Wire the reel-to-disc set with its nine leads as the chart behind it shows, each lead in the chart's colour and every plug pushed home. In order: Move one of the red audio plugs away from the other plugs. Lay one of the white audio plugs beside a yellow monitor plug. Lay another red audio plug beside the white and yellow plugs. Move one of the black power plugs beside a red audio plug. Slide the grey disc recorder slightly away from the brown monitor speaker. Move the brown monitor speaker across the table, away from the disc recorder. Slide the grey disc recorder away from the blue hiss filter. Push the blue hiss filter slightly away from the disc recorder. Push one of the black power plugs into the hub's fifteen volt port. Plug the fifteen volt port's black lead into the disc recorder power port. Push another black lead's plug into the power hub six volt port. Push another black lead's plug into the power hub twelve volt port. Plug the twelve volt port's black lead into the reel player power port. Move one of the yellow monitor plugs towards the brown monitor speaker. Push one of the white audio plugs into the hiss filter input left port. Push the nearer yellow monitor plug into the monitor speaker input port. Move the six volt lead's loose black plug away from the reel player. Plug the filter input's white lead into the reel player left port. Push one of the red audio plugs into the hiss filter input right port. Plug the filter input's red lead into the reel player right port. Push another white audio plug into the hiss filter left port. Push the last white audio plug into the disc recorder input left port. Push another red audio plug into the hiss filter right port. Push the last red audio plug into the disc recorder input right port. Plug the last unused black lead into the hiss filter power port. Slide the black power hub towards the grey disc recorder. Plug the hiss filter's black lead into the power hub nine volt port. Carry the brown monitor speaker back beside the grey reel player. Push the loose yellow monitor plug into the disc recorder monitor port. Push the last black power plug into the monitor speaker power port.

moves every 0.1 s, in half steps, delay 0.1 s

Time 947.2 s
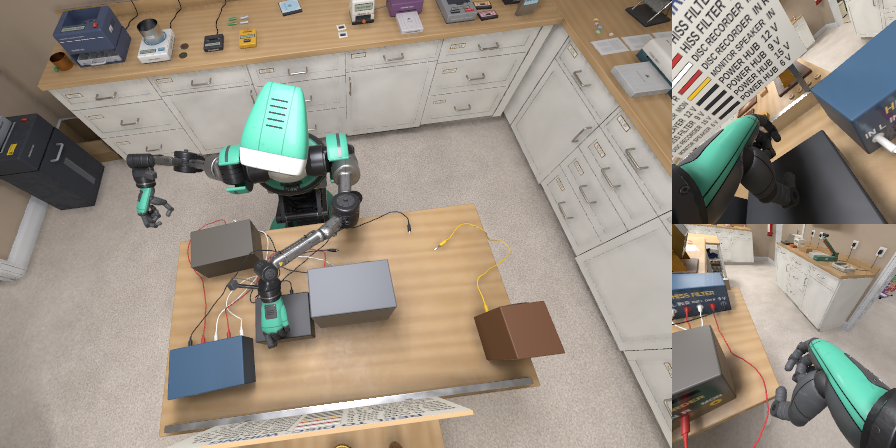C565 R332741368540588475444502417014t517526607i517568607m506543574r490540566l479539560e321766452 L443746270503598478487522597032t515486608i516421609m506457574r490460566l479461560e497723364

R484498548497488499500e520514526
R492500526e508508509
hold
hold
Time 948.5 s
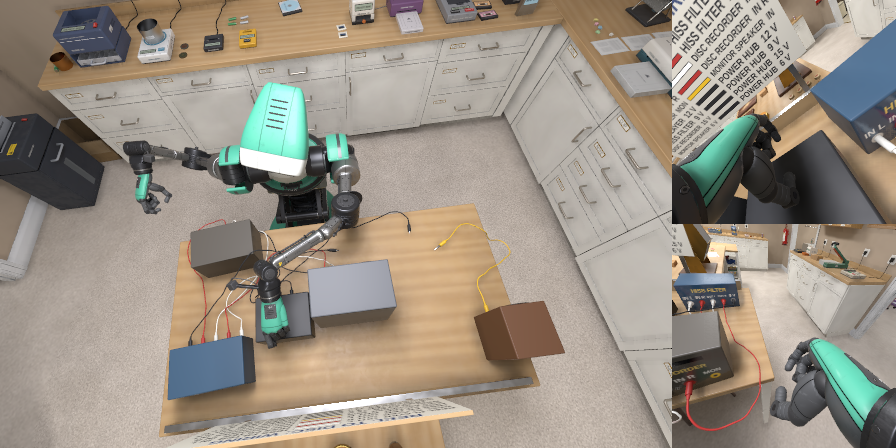C565 R329741380542588477452500412014t517526607i517568607m506543574r490540566l479539560e325770458 L443746270503598478487522597032t515486608i516421609m506457574r490460566l479461560e497724364

Lt505516507m499498509r499498510l500498509
Lt504520506i504508504m499496511r498498510l499498509
Lt504520502i501508503m500495511r498496511l498497509
Lt504515502i500508503m500493511r499495511l498496509
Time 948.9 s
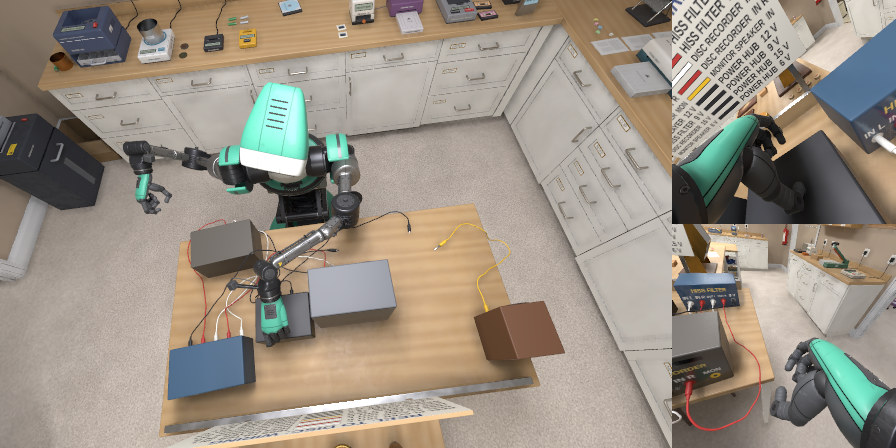C565 R329741379542588477452500412014t517526607i517568607m506543574r490540566l479539560e325770458 L442746270503598478487522597047t521503616i521428614m505455584r489459576l478460569e497724364

Lt505511501i500508502m500492511r500494510l499495509
Lt504510500i500506502m499491510r500493510l499494509
Lt504511499i500502503m499492509r500492510l499493508
Lt504511498i500499503m500494508r500491509l499494507
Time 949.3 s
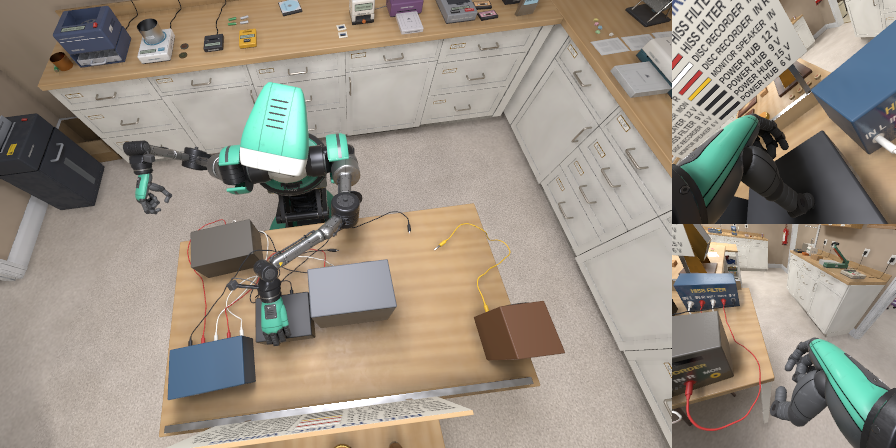C565 R329741380542588477452500412014t517526607i517568607m506543574r490540566l479539560e325770458 L443745270503598479487522597062t526518618i521437618m505444599r488450592l476453582e497723364

Lt504511497i500497504m500496506r500493508l499496506
Lt504510495i500496503m500498506r500495507l501497505
Lt504509494i500495503m500498505r500497506l501498504
L500500500t504507494i500495503m500498505r500498505l501498504
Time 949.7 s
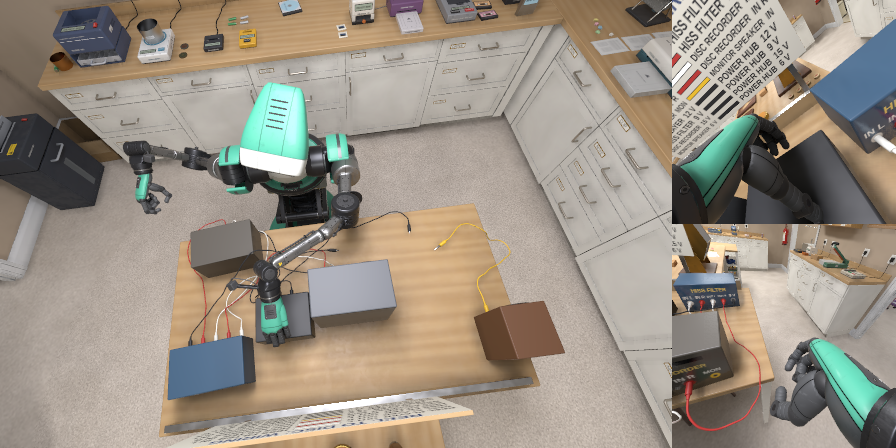C565 R329741379542588477452500412014t517526607i517568607m506543574r490540566l479539560e325770458 L442746270503598479487522597077t530529615i521434622m505440607r488443601l476448589e497724364

L501508502t504505496i500495503m500497505r500498505l500498504
L503518501t507501498i500496502m500497505r500497505l500498504
L505530498501500502500t510499499i500497501m500497505r500497505l500498504
L506544493t507496502m500497505r500497505l500497504
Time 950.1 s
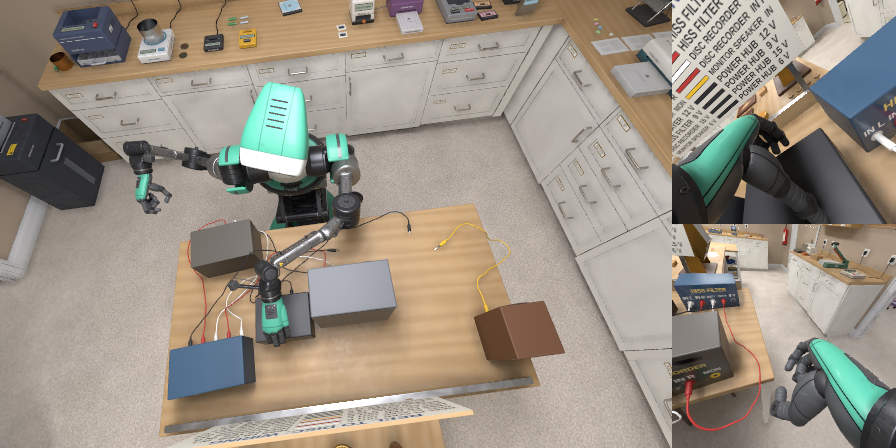C565 R329741380542588477452500412014t517526607i517568607m506543574r490540566l479539560e325770458 L443748270503598479487522597089t538536609i521427625m505436614r489439609l476445595e498725364

L501560488t506493504m499497505r499497505l499497504
L495574485498500496500t506492504m499496505r499496504l499497504
L492586482t506491504m500496504r500496504l499497504
L497510488502500499500t506489505i500501500m500495504r500495504l500496503
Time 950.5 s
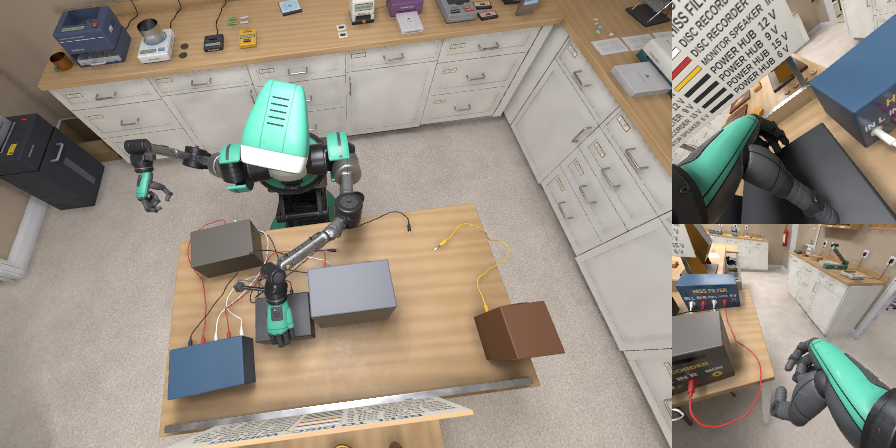C565 R330740381542588476452499412014t517526607i517568607m506543574r490540566l479539560e325770458 L445750270498599483489517598091t547534608i521425625m504433619r488435614l475441599e499727363

L496510486501498497500t506487505i500504500m500496504r500496504l500496503
Lt505493502i500508500m500498504r500496504l500496503
L495512498t504503497r500495503l499496503
Lt504503497i500501500m501490505r500495503l499496503
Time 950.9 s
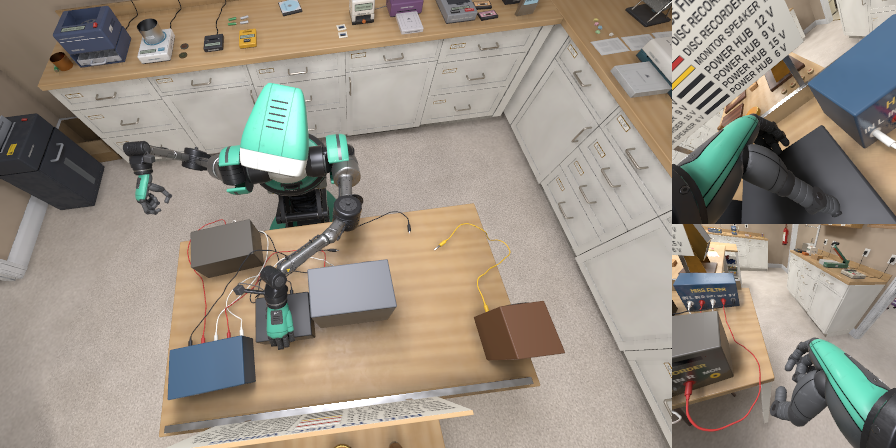C565 R329741379542588477452500412014t517526607i517568607m506543574r490540566l479539560e325770458 L445749269497599486489514598080t552527611i521428626m504435620r488429619l475436604e498727363

Lt504505496i500499500m501486505l499496502
L496512495
L498508496500500500500t512502493i500499500m500491505l499496502
Lt513503490m499491504l500496502
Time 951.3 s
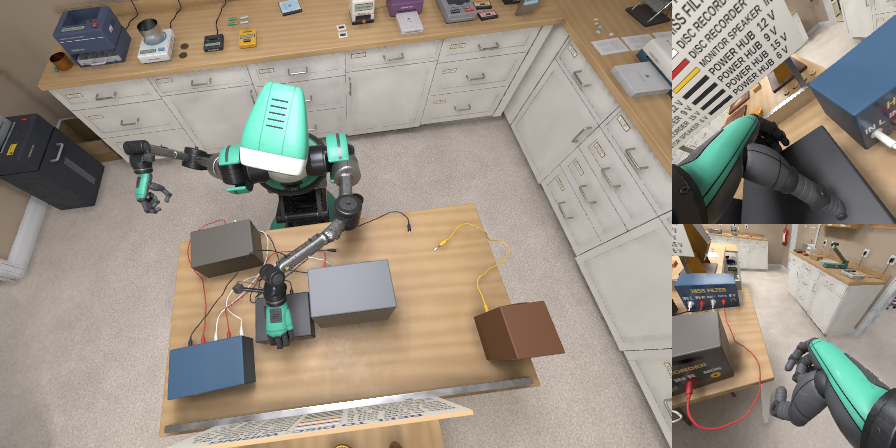C565 R329741380542588477452500412014t517526607i517568607m506543574r490540566l479539560e325770458 L444749269498599483488516598085t557530608i521427626m505432621r488425622l474432606e498727363

L501506497t515502489m498490504l500496502
L502506499t515499490m498488504l499495501
L502504499t514496493m499487504l499496501
L502504499t515495491m500487504
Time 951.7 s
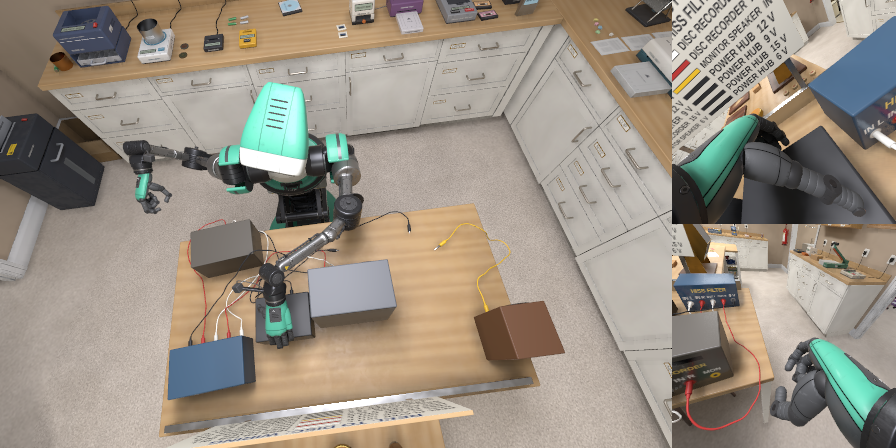C565 R329741380542588477452500412014t517526607i517568607m506543574r490540566l479539560e325770458 L444749269498599483489516598089t580528595i521426626m503422625r488425622l473425609e499727363

Lt510497492m501500501
Lt515497485m501506500
Lt514497485m501508499
R500502500 Lt512496487
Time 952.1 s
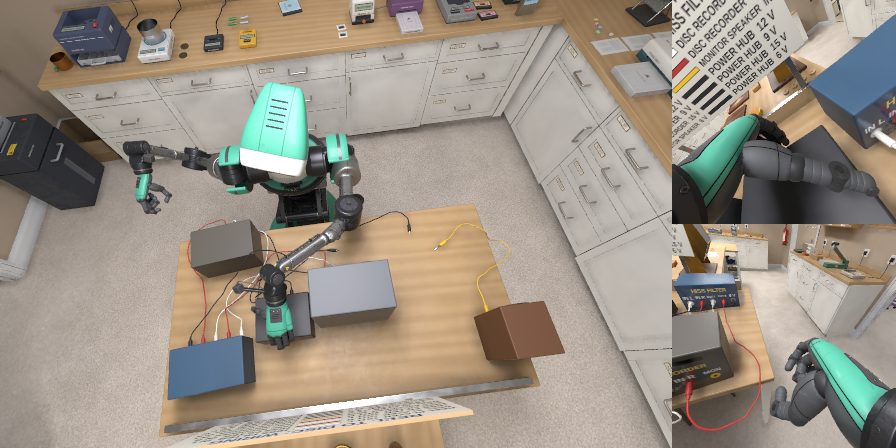C565 R329741380542588477452500412014t517526607i517568607m506543574r490540566l479539560e325770458 L444749269498599484489516598078t598518583i521426626m504424626r488425622l472424609e499727363

Lt512497482
Lt510499479
Lt509499479
Lt509496476
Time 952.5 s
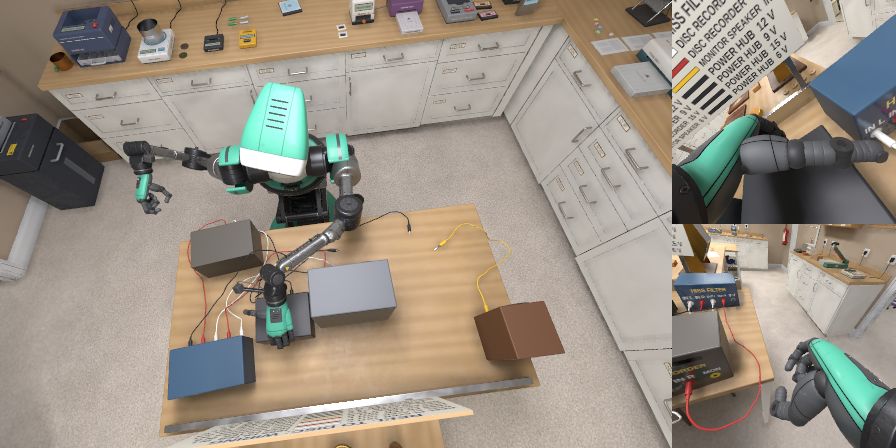C565 R329741379542588477452500412014t517526607i517568607m506543574r490540566l479539560e325770458 L444749269498599484489516598070t612511561i521426626m504426625r488425622l472424609e499727363

Lt509490473
Lt507490477
hold
Lt501498494
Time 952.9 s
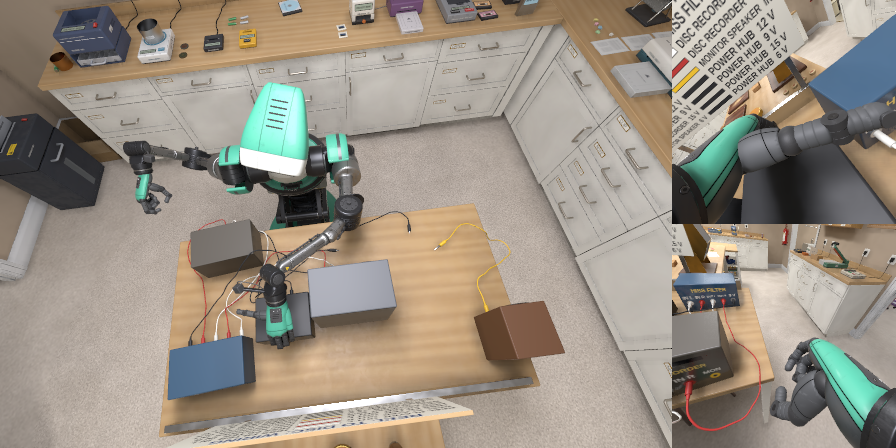C565 R329741379542588477452500412014t517526607i517568607m506543574r490540566l479539560e325770458 L444749269498599484489516598059t622500535i521426626m504426625r488425622l473424609e499727363

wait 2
Li500500499
L502500499
L504500500
hold
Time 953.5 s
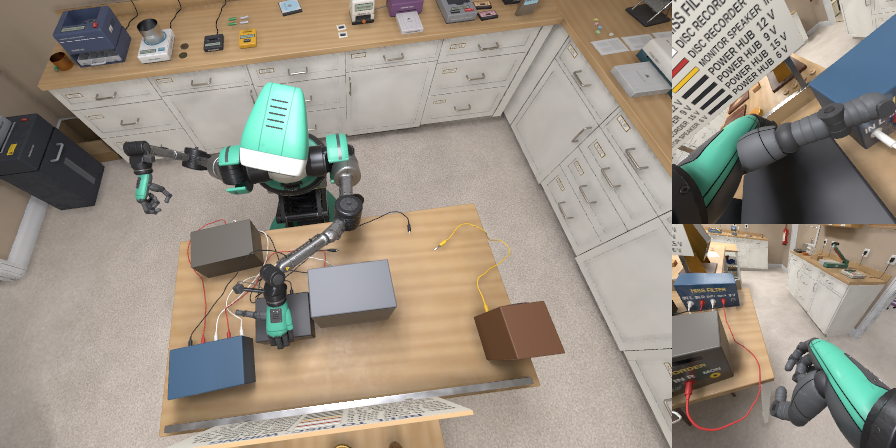C565 R329741379542588477452500412014t517526607i517568607m506543574r490540566l479539560e325770458 L445749269498599484489516598057t622498532i521426625m504426625r488425622l473424609e499727363

Li500500501
hold
hold
L496500495
L494504492
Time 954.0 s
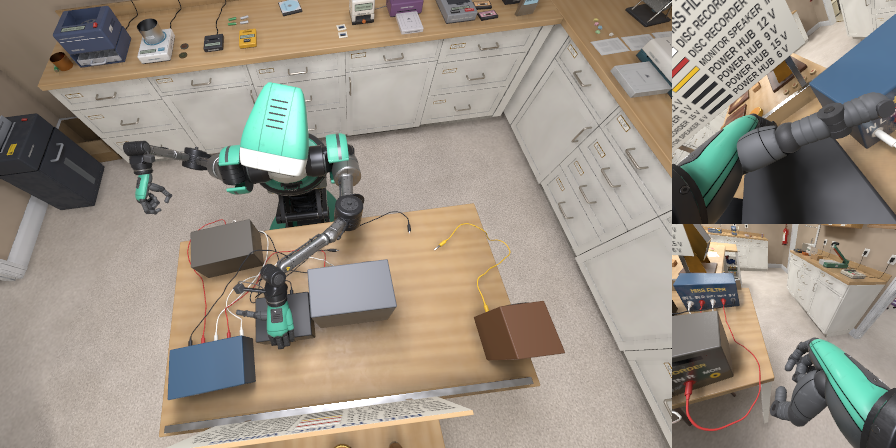C565 R329741379542588477452500412014t517526607i517568607m506543574r490540566l479539560e325770458 L445749269498599484489516598057t622498532i521426626m504426625r488425622l473424609e499727363

L493514490497500499500
L493526490497498497500
L495538493496498495500e500508500
L498542501495498493500
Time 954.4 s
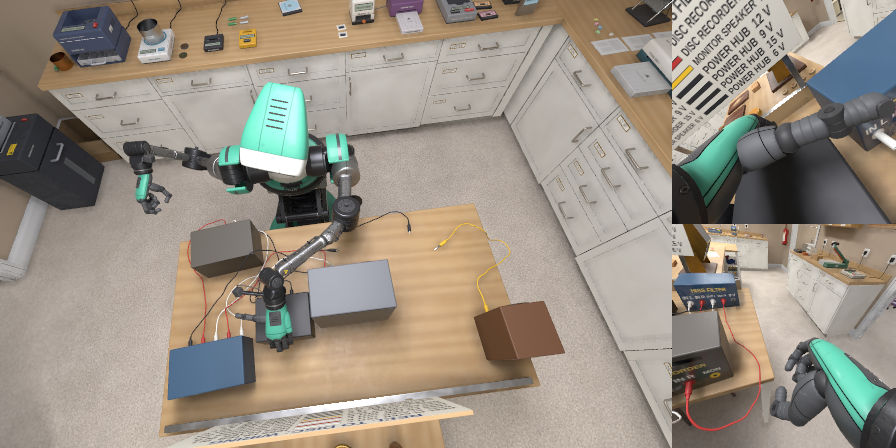C565 R329741379542588477452500412014t517526607i517568607m506543574r490540566l479539560e325770458 L443754267500598482488518598057t622498532i521426626m504426625r488425622l473424609e497729363

L500534509496498495500
L499526513497498497500
L499512518
L499504522
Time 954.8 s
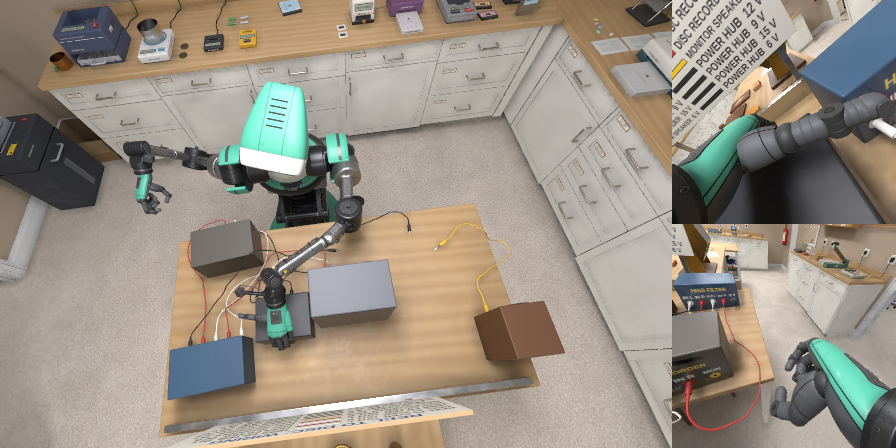C565 R329741379542588477452500412014t517526607i517568607m506543574r490540566l479539560e325770458 L443760269503598479487521597057t622498532i521426626m504426625r488425622l473424609e499730362

L498498529r500501500
L496498537i500504499m500504499r499503499l500506500
L493498544i500508498m499508498r499508499l501512500
L490498548i499512498m499513497r500512498l501514501
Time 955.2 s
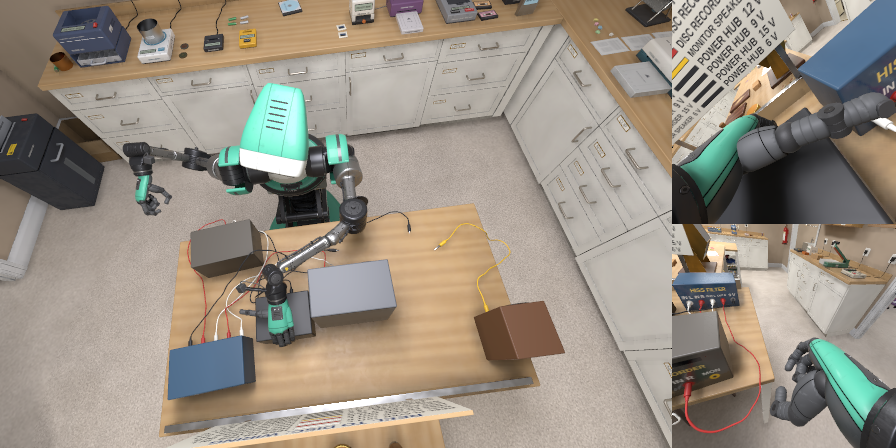C565 R329741378542588477452500412014t517526607i517568607m506543574r490540566l479539560e325770458 L444760272503598479488521597062t622498532i521420626m504421626r487421622l473419608e505730363

L488498547i499513498m500517495r500515497
L485498541m501518494r501518496
L484498533m501518494r502517495l501510500
Lm501518494r503516495l502509500
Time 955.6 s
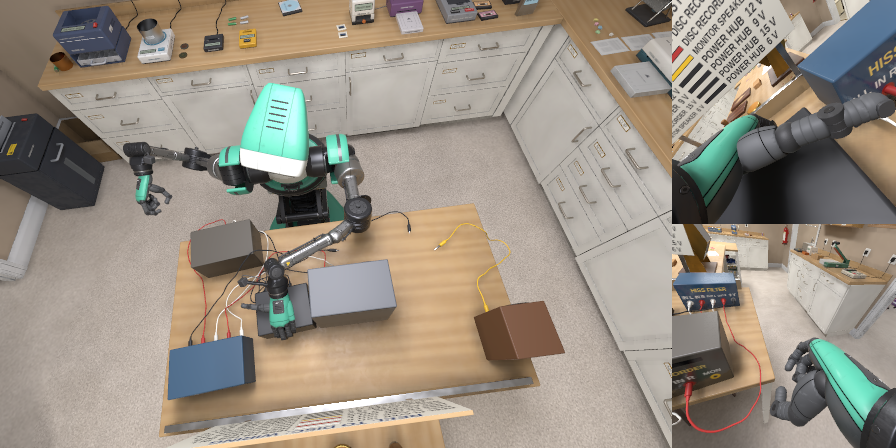C565 R329741379542588477452500412014t517526607i517568607m506543574r490540566l479539560e325770458 L444760276503598479488521597058t622498532i520424625m503426625r487427621l473426609e507730363

Lm502516494r503514496
Li500508498m502514495r502511497
Lm502511496r501507499l501505499
Lm500508498r500502500
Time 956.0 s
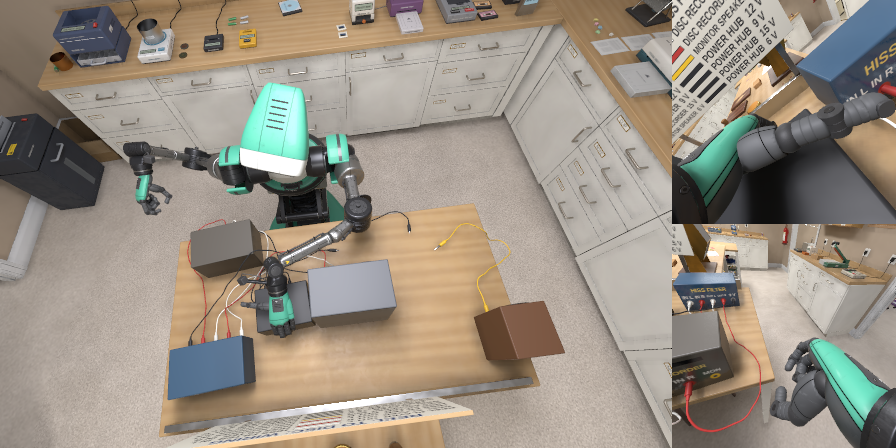C565 R329741379542588477452500412014t517526607i517568607m506543574r490540566l479539560e325770458 L444760277503598479488521597054t622498532i521428624m505430624r489430620l474429609e507730363

Lm499504499r498498501
Lm498501501r497494502
Lm497499501r496491501
Li500507499m497497501r498493501
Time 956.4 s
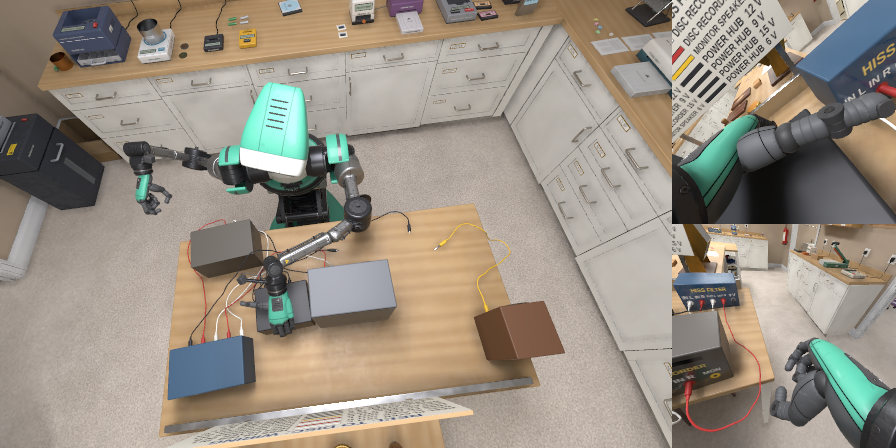C565 R329741379542588477452500412014t517526607i517568607m506543574r490540566l479539560e325770458 L443760278503598479488521597055t622498532i521427624m504428625r487426622l473428609e507730363

Lm498497500r501499499
L493496505m501497500r502504499l502506500
L496496500m502499499r502504499
L498496490m502501500
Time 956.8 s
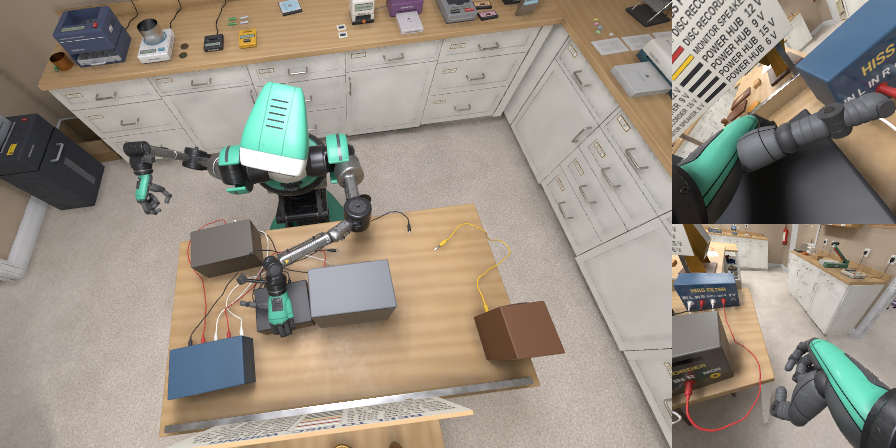C565 R329741379542588477452500412014t517526607i517568607m506543574r490540566l479539560e325770458 L443760278503598480488521597057t622498532i521427625m502424626r487424622l473428609e507730363

L503496481m501502500
L505486481
L505472482
L503454488e486478504
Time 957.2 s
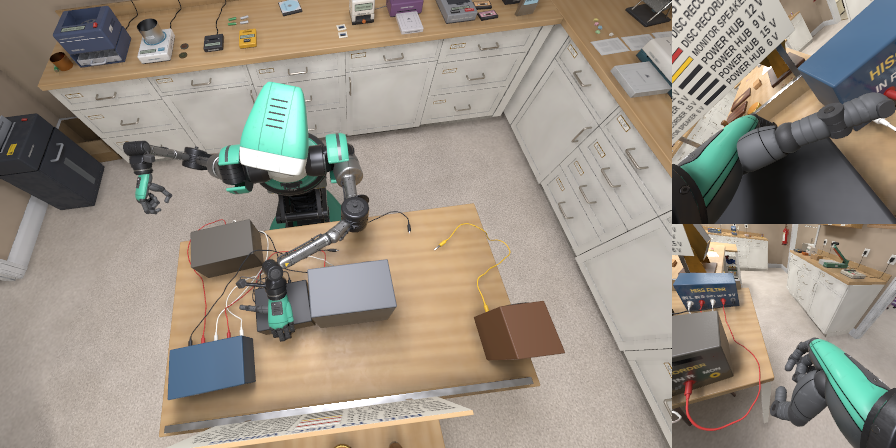C565 R329741380542588477452500412014t517526607i517568607m506543574r490540566l479539560e325770458 L444759274503598480488521597053t622498532i521434623m504426626r487425621l473433609e505730363

L500442496e485470506
L499434503e485468506
L499434512499502498500e490470507
L498436521e497472508
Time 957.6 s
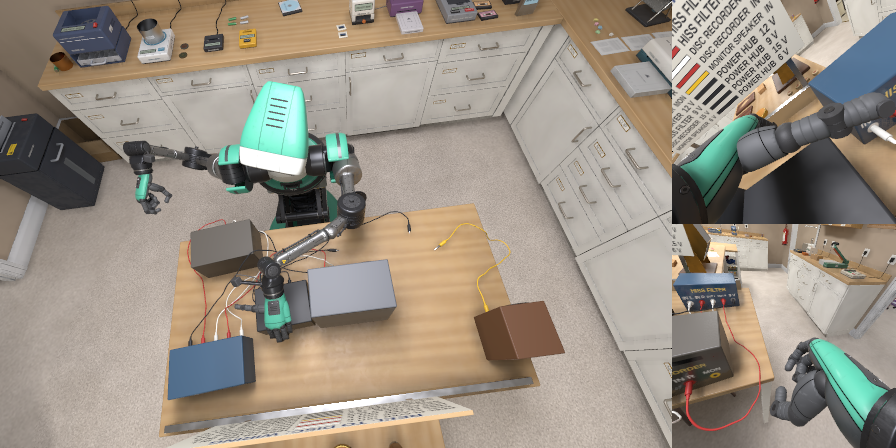C565 R329741380542588477452500412014t517526607i517568607m506543574r490540566l479539560e325770458 L444745274503598479488521597053t622498532i521434623m504426626r487425621l473433609e502723364

L497438528e503468512
L498452525e501478508
L497464519e501484506
L500484509
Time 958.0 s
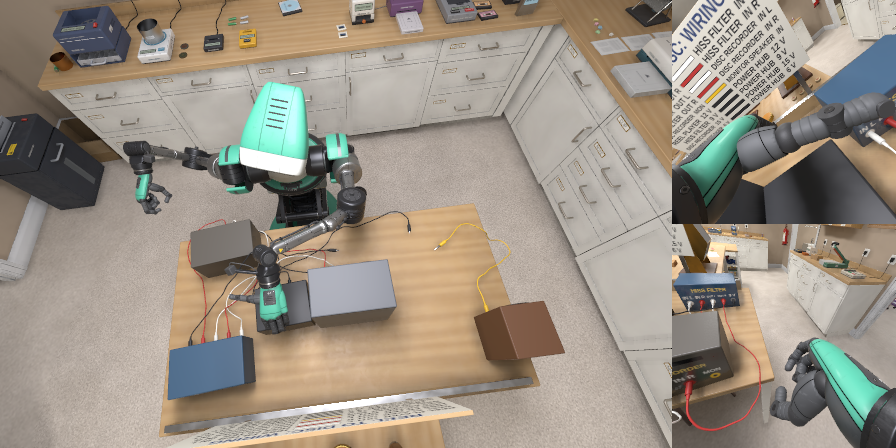C565 R329741380542588477452500412014t517526607i517568607m506543574r490540566l479539560e325770458 L443735278503598479488521597053t622498532i521434623m504426626r487425621l473433609e502719366

hold
hold
hold
L501498502t497506513i498485504m501514491r501516492l503512494
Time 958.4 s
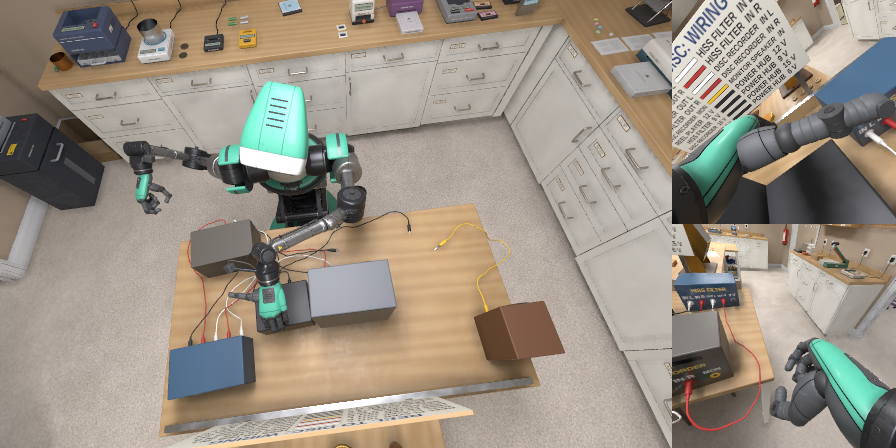C565 R329741379542588477452500412014t517526607i517568607m506543574r490540566l479539560e325770458 L443734279503598479488521597053t622498532i521434623m504426626r487425621l473433609e502718366

Lt482515544i495464501m502531459r502536461l506529471
Lt458519567i495466500m502527452r502531449l505524453
Lt429513568m501511465r502514458
Lt415500548i499492498m501502489r501501485l502498481
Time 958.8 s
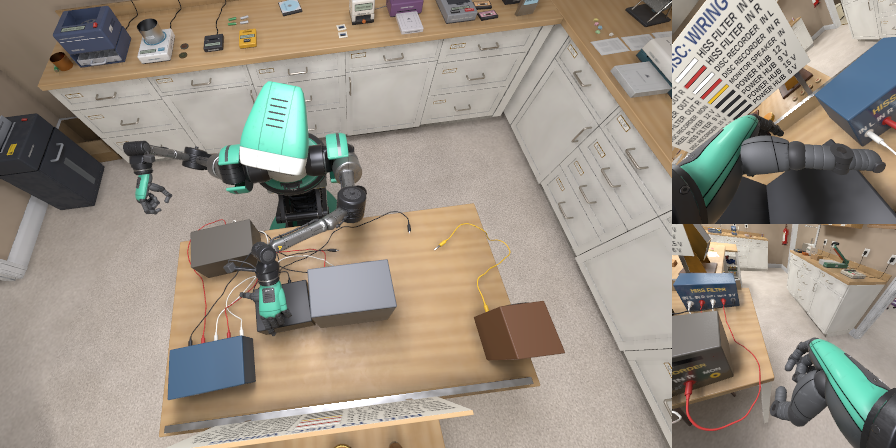C565 R329741379542588477452500412014t517526607i517568607m506543574r490540566l479539560e325770458 L443734279503598479488521597077t581519600i516397625m506456578r490460572l479462565e502718366

Lm500500496r500500495l501499495
Lr500500497
Ll501500499
Lt494498501
